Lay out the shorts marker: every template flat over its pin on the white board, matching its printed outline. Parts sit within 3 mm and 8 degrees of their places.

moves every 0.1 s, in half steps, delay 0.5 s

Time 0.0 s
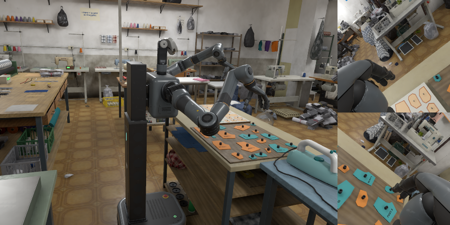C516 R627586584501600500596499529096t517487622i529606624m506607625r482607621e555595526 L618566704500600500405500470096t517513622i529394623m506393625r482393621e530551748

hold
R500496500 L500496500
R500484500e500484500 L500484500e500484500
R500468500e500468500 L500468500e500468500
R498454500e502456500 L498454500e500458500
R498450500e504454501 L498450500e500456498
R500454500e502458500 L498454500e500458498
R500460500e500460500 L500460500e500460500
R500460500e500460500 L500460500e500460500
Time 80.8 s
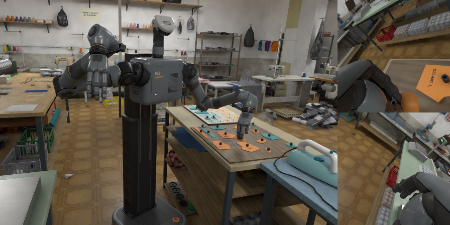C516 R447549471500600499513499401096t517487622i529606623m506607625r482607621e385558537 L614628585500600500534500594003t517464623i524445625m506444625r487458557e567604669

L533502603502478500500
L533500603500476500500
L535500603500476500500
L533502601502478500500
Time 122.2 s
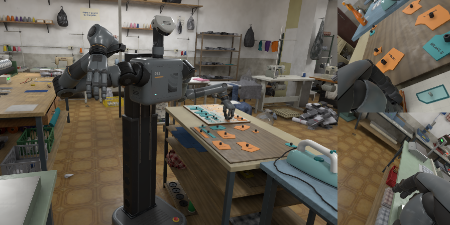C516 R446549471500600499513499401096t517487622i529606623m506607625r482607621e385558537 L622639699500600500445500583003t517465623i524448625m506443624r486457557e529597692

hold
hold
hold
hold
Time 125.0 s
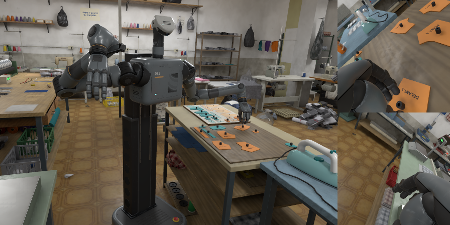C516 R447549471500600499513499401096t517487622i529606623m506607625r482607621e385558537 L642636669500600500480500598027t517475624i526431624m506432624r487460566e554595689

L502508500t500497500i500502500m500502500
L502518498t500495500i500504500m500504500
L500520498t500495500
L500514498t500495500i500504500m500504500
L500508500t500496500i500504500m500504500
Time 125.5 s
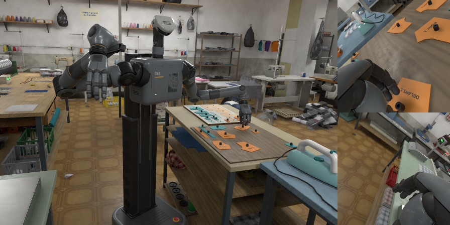C516 R447549471500600499513499401096t517487622i529606623m506607625r482607621e385558537 L643638668500600500482500598027t517475624i526431624m506432624r487460566e554596689

Lt500496500i500504500m500504500
Lt500496500i500504500m500504500
Lt500496500i500504500m500504500
Lt500495500i500504500m500504500
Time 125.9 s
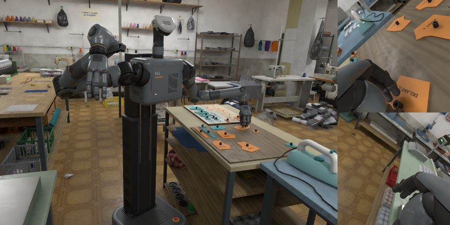C516 R447549471500600499513499401096t517487622i529606623m506607625r482607621e385558537 L643641668500600500482500598019t517471624i525435624m506435624r487460566e554596688

Lt500495500i500505500m500504500
Lt499500500i500501500m500505500
L500498500m500505500
L500488500t500501499m500506499
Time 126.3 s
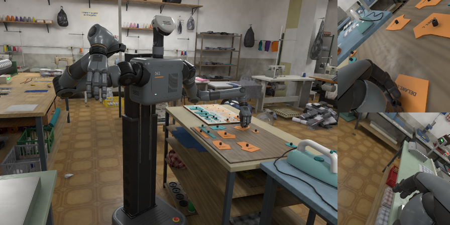C516 R447549471500600499513499401096t517487622i529606623m506607625r482607621e385558537 L643642668500600500482500598010t517466624i525439625m506440624r487460566e554596688

L500476500500498500500t501494498i500503499m500501498
L499462504500494500500t501489497i500505499m500502498r500500498
L497454510500490500500t501485496i499507498m500503497r500500497
L495458520500478500500t501489497i500506498m500504498
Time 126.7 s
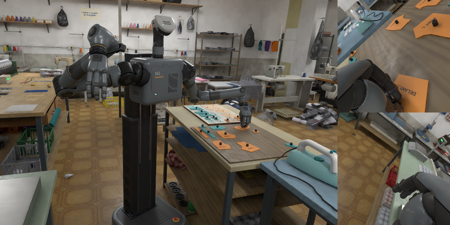C516 R447549471500600499513499401096t517487622i529606623m506607625r482607621e385558537 L643641668500600500482500598006t517465624i525442625m506443625r487460566e554596688

L496466530500468500500t500493498r500500497
L495476542500462502500r500500497
L494486550500462502500
L493494554500462500500t501492498i500505499r500500497
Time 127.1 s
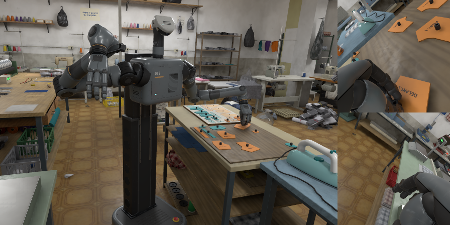C516 R447549471500600499513499401096t517487622i529606623m506607625r482607621e385558537 L643635668500600500479500598004t517464623i524442625m506445624r487460565e553595689

L493498554500462500500
L493500554500462500500
L493500554502462500500m500503499r500499498
L493500554502462500500
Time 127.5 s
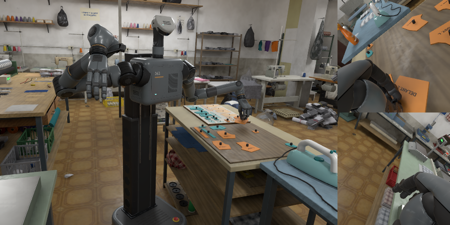C516 R447549471500600499513499401096t517487622i529606623m506607625r482607621e385558537 L642629676500600500457500590003t517463624i524443625m506445624r487459562e547596691

L493502556500462500500
L493500556500462500500r500499499
L493500554500462500500
L493500554502462500500
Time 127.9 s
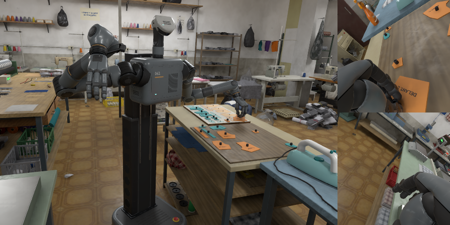C516 R447549471500600499513499401096t517487622i529606623m506607625r482607621e385558537 L640628687500600500433500574003t517463624i524442625m506445624r487459559e540597691

L493500554502462500500
L493500554500462500500
L493500554500462500500e491510489
L493500554502462500500
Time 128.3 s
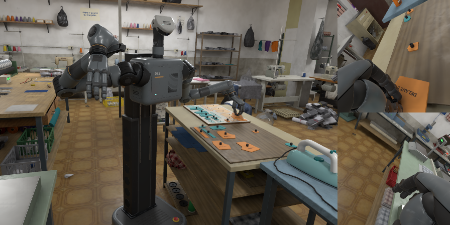C516 R447549471500600499513499401096t517487622i529606623m506607625r482607621e385558537 L639628699500600500415500552003t517463624i524442625m506445624r487458557e535598691

L493500554502462500500
L493500554500462500500
L493500554500462500500
L493500554502462500500
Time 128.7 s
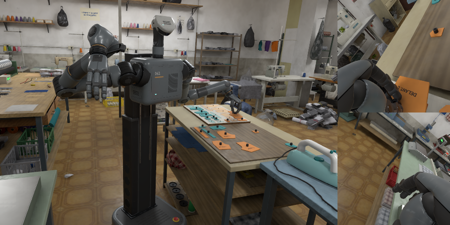C516 R447549471500600499513499401096t517487622i529606623m506607625r482607621e385558537 L637628711500600499403500526003t517463624i524442625m506445624r487458557e533599689

L493500554502462500500
L493500554502462500500t500491497i500506497
L493500554500462500500t500492498i500506498
L493500554500464500500
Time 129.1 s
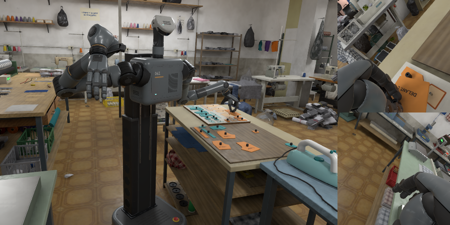C516 R447549471500600499513499401096t517487622i529606623m506607625r482607621e385558537 L636628723500600500400500497003t517463624i524442625m506445624r487458557e533600688

L493500554502464500500
L493500556502462500500t501492498
L493500554502462500500t501491497
L493500554502462500500
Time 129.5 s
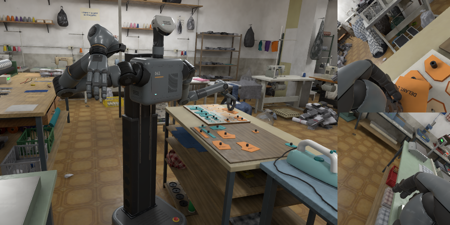C516 R447549471500600499513499401096t517487622i529606623m506607625r482607621e385558537 L634628734500600500405500469003t516463624i524443625m506445624r487458557e534601687

L493500554500462500500r500499499
L493498554500462500500t501492498
L493500554502462500500t501491497
L494500550502462500500t502490497i499507497m500504498
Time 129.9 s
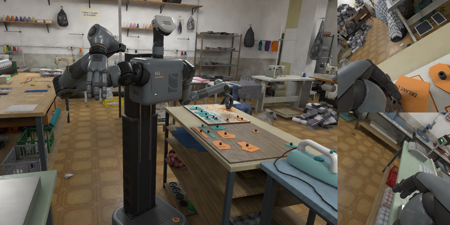C516 R447549471500600499513499401096t517487622i529606623m506607625r482607621e385558537 L633628746500600500417500444003t516463624i524443625m506445624r487458557e538601687

L494502544502462502500t502489496
L496514534500462502500t502489497
L497526524500464500500
L498528514502472500500
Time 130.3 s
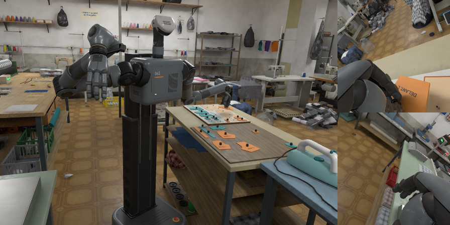C516 R447549471500600499513499401096t517487622i529606623m506607625r482607621e385558537 L631628758500600499436500423003t516463624i524443625m506444624r486457556e544599688

L499522506502484500500t501491497
L500510502t501493498i500506498m500503499
L500502500502498500500
L500500500
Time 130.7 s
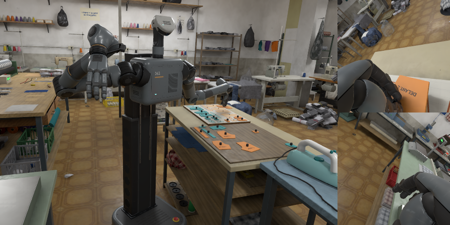C516 R447549471500600499513499401096t517487622i529606623m506607625r482607621e385558537 L630630767500600499461499408003t517463624i524443625m506445624r486457556e551597688

L500500500500500500500
L500500500
L498502498501500496500
L496506498501500492500
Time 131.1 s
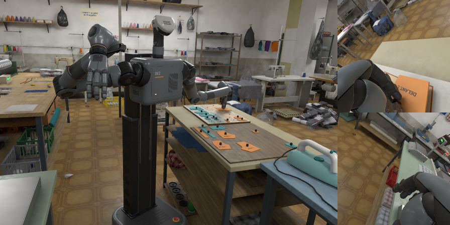C516 R447549471500600499513499401096t517487622i529606623m506607625r482607621e385558537 L630634768500600500471500404003t517463624i524443625m506445624r486457556e553597687

L496508498501502492500
L498510498
L500510500
L502512500
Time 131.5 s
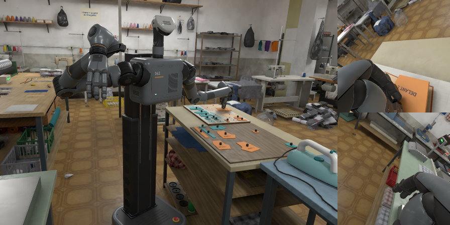C516 R447549471500600499513499401096t517487622i529606623m506607625r482607621e385558537 L630634768500600500471500404003t517463624i524443624m506445625r486457556e552598687

L500512500
L500512500
L500512500
L500508500
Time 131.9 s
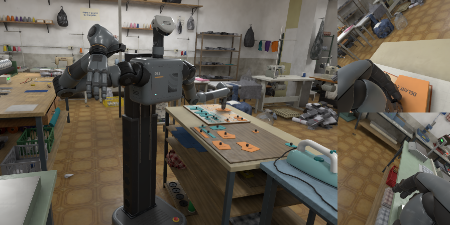C516 R446549471500600499513499401096t517487622i529606623m506607625r482607621e385558537 L629636768504600501470502405003t517463624i524443624m506445625r486457556e551599686

hold
Lt501491497m500502499
Li500505498
hold
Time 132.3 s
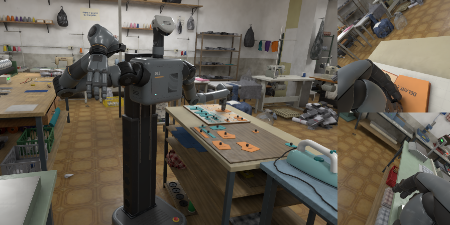C516 R447549471500600499513499401096t517487622i529606623m506607625r482607621e385558537 L629639768504600501470502405003t517463624i524443624m506445625r486457556e551599686

L500504500t500496499i500503499m500501499
Lt500501500i500500501m500501500
Li500499500m500499500
Lt500502500i500499500m500498500
Lt500502500i500498499m500497500
Lt500504500i500496500m500496500
L500498500t500511500i501490500m500489500r500502504
L500488500t500514500i501488500m500486500r500501505
L503472494i501494500m500491500r500501505
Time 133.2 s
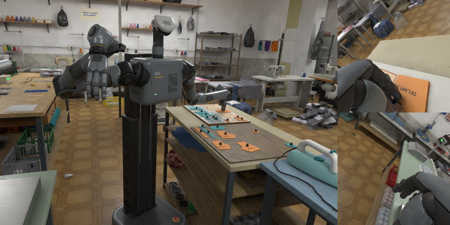C516 R446549470500600499513499401096t517487622i529606623m506607625r482607621e385558537 L629639768504600501470502405006t517465624i525441625m506444624r486457556e551600686

L506458487t500503500m500497500r500501506
L509460465t500499500m500501500
L514470441500502502500r500501504
L521484418500504502500t500498500
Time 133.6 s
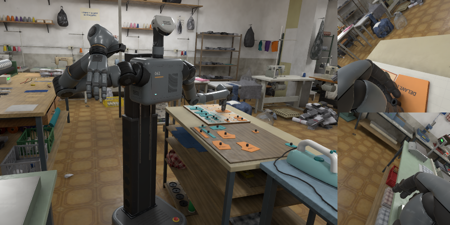C516 R447549471500600499513499401096t517487622i529606623m506607625r482607621e385558537 L629639768504600501470502405023t517473624i525433625m506434624r487458559e551600686

L527494403500504502500
L530498393500504502500r500500501
L530500391500504502500
L528500391
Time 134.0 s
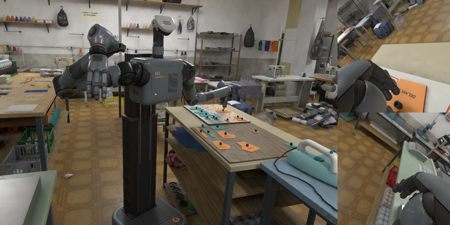C516 R446549471500600499513499401096t517487622i529606623m506607625r482607621e385558537 L631631760504600501470502405029t517476624i526431625m506431624r487459565e550601684

L528500391498504502500
L528500391498504502500e507516465
L528500391
L528500393500504502500
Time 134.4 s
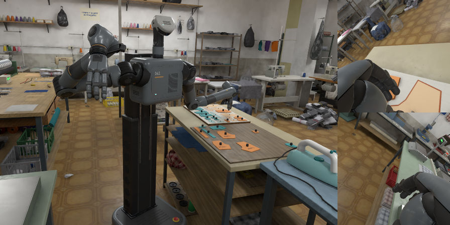C516 R447549471500600499513499401096t517487622i529606623m506607625r482607621e385558537 L637630738503600501467502406027t517475624i526431625m506431624r487459567e549608675

L530500393
L528500393498504502500
L528500391498504502500
L528500391e521504460
